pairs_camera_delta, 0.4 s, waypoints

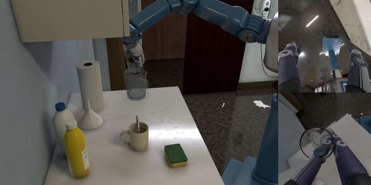R -11 -159 1253, 17 40 90, 87 37 -33, 0, tips 0 14 147, 12 24 158, -12 25 158. L 617 16 591, 3 87 50, -82 -26 51, 126, tips 0 75 145, 12 -74 147, -12 -74 147. Camera 707, -3 -87 -49

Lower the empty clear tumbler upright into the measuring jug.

R: position x=+0 y=+9 z=+9 rotation rx=-5.5 ry=+3.2 rz=+4.7 thumb thumb_x=+0 thumb_y=+45 thumb_z=-43 index index_x=+0 index_y=-52 index_z=-20 middle middle_x=+0 middle_y=-54 middle_z=-20 | L: position x=+1 y=+0 z=+0 rotation rx=-0.1 ry=+0.0 rz=+0.1
